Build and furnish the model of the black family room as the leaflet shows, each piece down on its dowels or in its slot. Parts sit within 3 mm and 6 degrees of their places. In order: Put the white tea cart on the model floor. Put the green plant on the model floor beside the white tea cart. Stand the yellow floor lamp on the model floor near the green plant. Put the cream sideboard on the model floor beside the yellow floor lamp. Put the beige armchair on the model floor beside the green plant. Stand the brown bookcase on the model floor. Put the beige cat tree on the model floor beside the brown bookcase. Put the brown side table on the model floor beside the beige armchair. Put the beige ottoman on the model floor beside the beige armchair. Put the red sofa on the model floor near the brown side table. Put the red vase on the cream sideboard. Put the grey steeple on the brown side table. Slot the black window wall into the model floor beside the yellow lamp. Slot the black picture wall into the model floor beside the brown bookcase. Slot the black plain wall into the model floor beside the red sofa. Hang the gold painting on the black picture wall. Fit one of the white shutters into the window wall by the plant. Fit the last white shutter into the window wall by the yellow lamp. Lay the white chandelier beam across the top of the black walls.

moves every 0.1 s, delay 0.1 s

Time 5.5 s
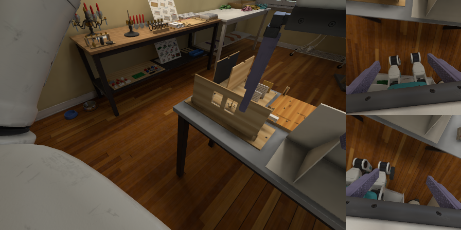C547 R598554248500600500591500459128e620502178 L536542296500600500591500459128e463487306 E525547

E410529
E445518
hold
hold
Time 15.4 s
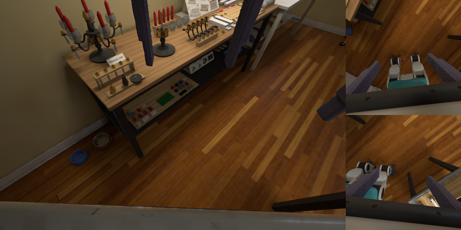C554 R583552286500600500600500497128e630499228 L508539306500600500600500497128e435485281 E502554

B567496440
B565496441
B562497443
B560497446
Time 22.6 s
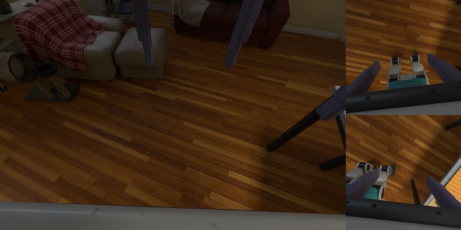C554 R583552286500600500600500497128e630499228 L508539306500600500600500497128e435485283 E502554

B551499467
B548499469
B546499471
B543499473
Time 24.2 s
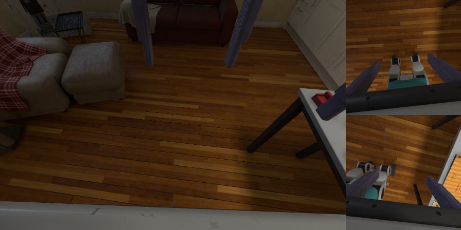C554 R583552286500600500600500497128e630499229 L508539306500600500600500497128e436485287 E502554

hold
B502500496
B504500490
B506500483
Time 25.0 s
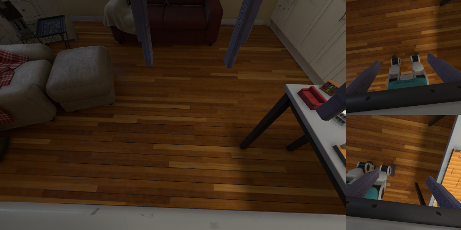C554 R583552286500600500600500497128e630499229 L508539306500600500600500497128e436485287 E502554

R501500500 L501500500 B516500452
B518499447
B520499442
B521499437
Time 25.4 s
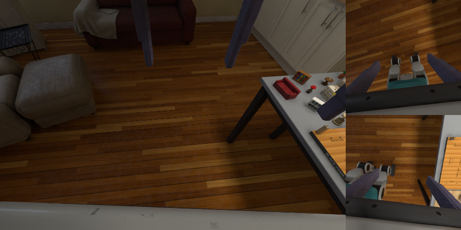C554 R583552286500600500600500497128e630499231 L508539306500600500600500497128e435485284 E502554

L501500501 B522498433
R500500499 B523498429
L501500500 B525498426
B526498423
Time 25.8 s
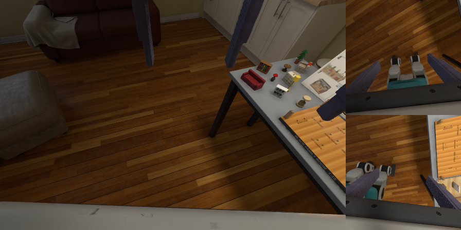C554 R583552286500600500600500497128e630499231 L508539306500600500600500497128e434485284 E502554

B526498421
B527498419
B527498417
B527498417
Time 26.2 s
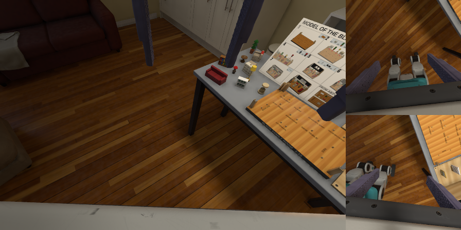C554 R583552286500600500600500497128e631499229 L508539306500600500600500497128e437485287 E502554

B527498417
B528498418
B527498418
B526498420
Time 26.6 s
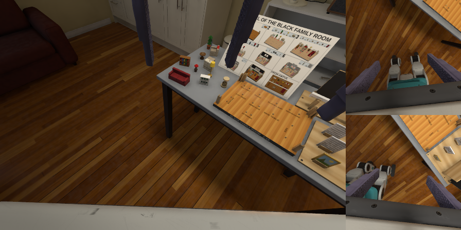C554 R583552286500600500600500497128e631499229 L508539306500600500600500497128e437485287 E502554

B526498422
B525499425
B524499428
B523499431
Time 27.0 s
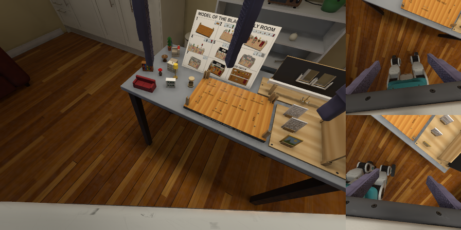C554 R583552286500600500600500497128e631499229 L508539306500600500600500497128e437485287 E502554

B522498435
B520498440
B518499445
B516500450
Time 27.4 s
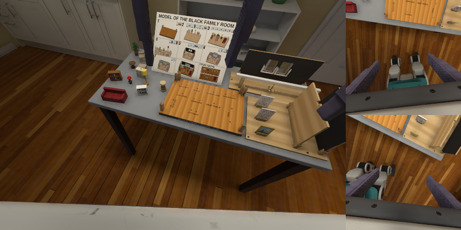C554 R583552286500600500600500497128e630499231 L508539306500600500600500497128e435485284 E502554

B515500456
L499500500 B513499462
B511499468
R500500500 B508500474
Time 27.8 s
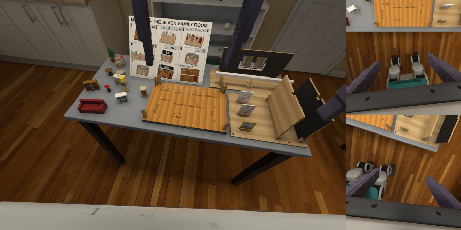C554 R583552286500600500600500497128e630499230 L508539306500600500600500497128e435485285 E502554

R499500500 B506500480
B504500487
L499500500 B502500494
hold
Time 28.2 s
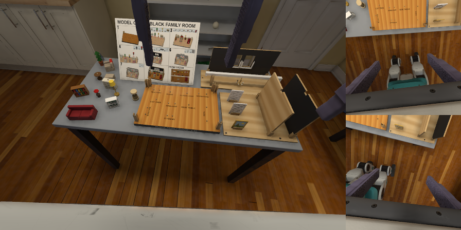C554 R583552286500600500600500497128e630499229 L508539306500600500600500497128e436485287 E502554

hold
hold
R500500501
hold
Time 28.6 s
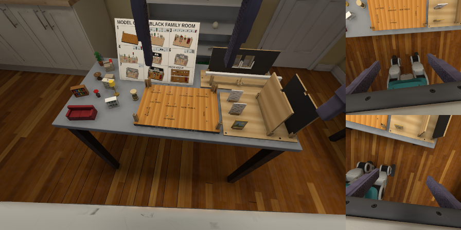C554 R583552286500600500600500497128e630499229 L507539306500600500600500497128e436485287 E502554

hold
hold
B504500505
B512500516
B524501530
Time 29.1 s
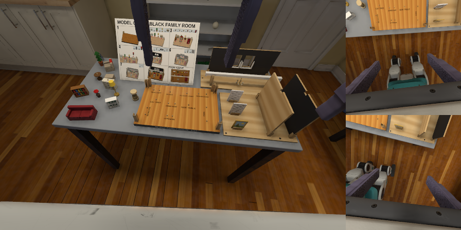C554 R583552286500600500600500497128e630499232 L507539306500600500600500497128e435485288 E502554

R499501503 L499501503 B535501544
B544502555
B550503564
R499500501 B554504569
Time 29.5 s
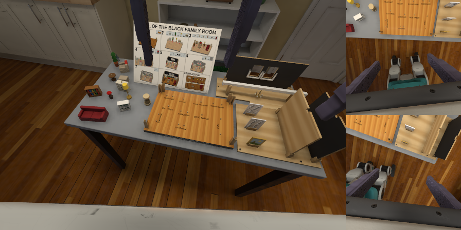C554 R583552286500600500600500497128e630499230 L507539306500600500600500497128e436485287 E502554

L498500500 B556504572
B555504572
B552503568
L500500499 B547503561
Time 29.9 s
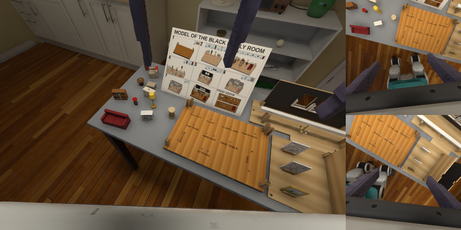C555 R583552286500600500600500497128e629498235 L507539306500600500600500497128e434485288 E502554

B541502552
B532501541
B521501528
L501499498 B510500513
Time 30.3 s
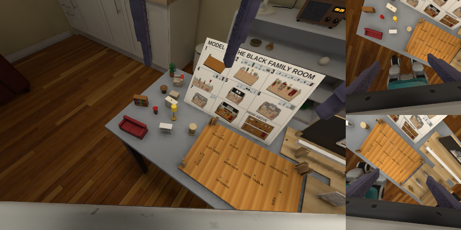C555 R583552286500600500600500497128e630498229 L507540306500600500600500497128e436485286 E502554

R501499497 B502500499
B499500487
B499500475
R500500500 L501500500 B500500464
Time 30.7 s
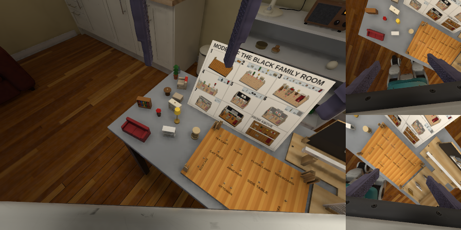C554 R583552286500600500600500497128e630499230 L507539306500600500600500497128e436485287 E502554

B501500455
R501500499 B502500446
L501500500 B502500438
B501500432
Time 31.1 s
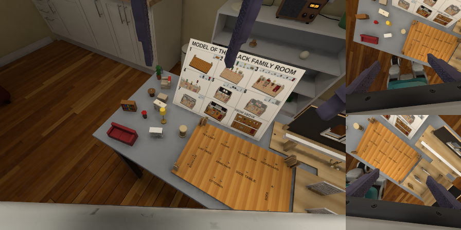C554 R583552286500600500600500497128e630499229 L508539306500600500600500497128e436485287 E502554

B501500427
R500500499 B501500424
B501500423
B501500424
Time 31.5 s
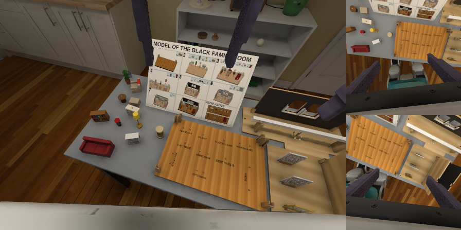C554 R583552286500600500600500497128e630499229 L508539306500600500600500497128e436485287 E502554

B501500426
B501500431
B501500437
B501500444
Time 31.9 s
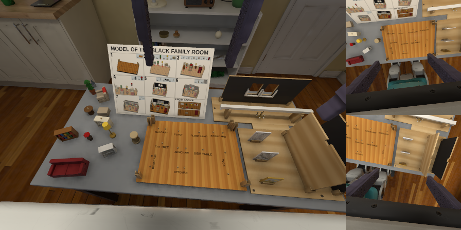C554 R583552286500600500600500497128e630499229 L508539306500600500600500497128e436485287 E502554

B500500452
B500500462
L499500500 B500500472
B501500484
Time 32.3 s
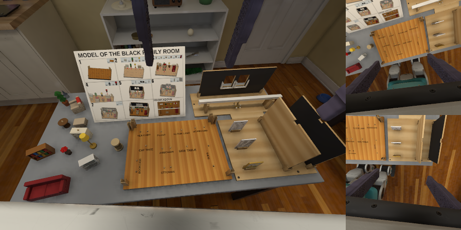C554 R583552286500600500600500497128e630499228 L508539306500600500600500497128e437485288 E502554

R499500501
L499500501
L499500500
hold
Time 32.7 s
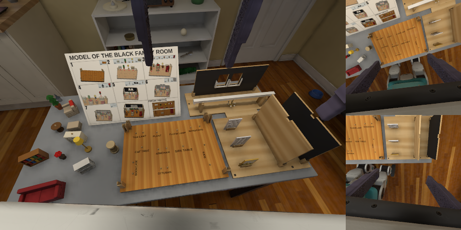C554 R583552286500600500600500497128e630499229 L508539306500600500600500497128e436485287 E502554

hold
hold
hold
R510509503 L489510498500499500500
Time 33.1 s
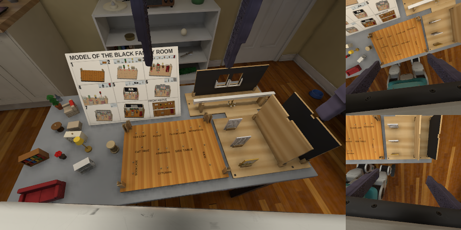C554 R583552286500600500600500497128e630499229 L507539306500600500600500497128e436485287 E502554

R520519506500499500500 L478520496500497500460
R526525508500498500500 L470528494500495500460
R530528509500497500500 L465531493500494500460
R530528509500497500500 L460535493500493500460e459512496
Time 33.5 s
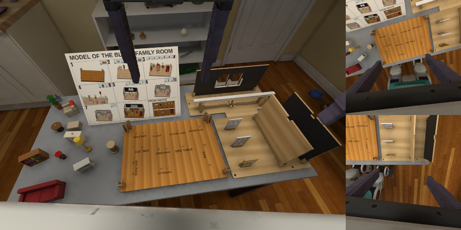C554 R592560289499600500600501499128e634507229 L497549304500600501600500503107e426487287 E502554

R529527508500498499500 L458538492499492500470e458513493
R524522507 L456539491499491500500
R518516506500499499500 L456539491500490501500
R510509503 L456539491500490501500
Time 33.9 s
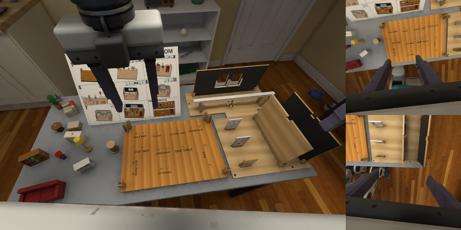C554 R604572292499600500600501502128e638522228 L476568300500600501598500518066e403496283 E502554

L457539492499490500500
L456539492499490500500e462523480
L456539492500490501500
L457538491500489501500
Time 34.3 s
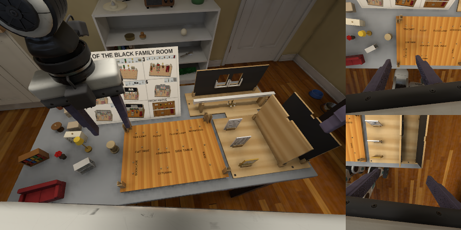C554 R605573293500600500600500503128e638523228 L459583296501600500595499531066e389504277 E502554

L456539491500490501500
L456539492500490500500
L457539492500491500500
L458538492500492501500
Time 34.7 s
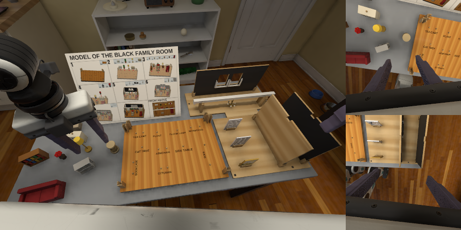C554 R605573293500600500600500503128e638523228 L440601292501600500589499546066e374518263 E502554

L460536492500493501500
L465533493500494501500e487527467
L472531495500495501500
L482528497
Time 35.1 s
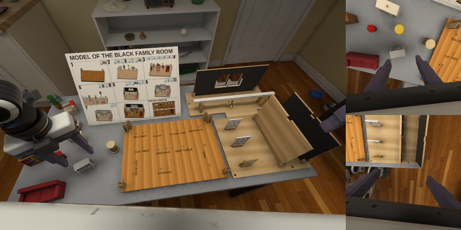C554 R605573293500600500600500502128e638523228 L422619289501600499584500555066e365533244 E502554

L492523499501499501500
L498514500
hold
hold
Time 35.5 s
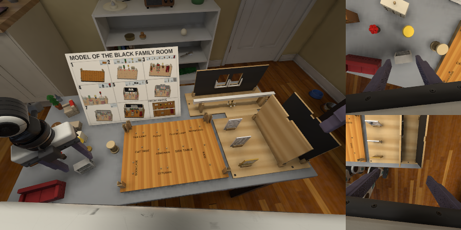C554 R605573293500600500600500502128e638523228 L420625288500600500583500556066e365534243 E502554

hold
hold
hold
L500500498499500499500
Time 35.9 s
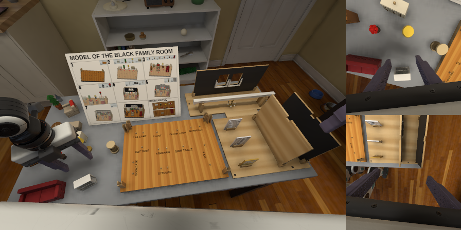C554 R605573293500600500600500502128e638523228 L420625288500600500583500556066e365534244 E502554

L505499487493502495500
L510498475486505492500
L510498472485505491500
L508499477488504493500
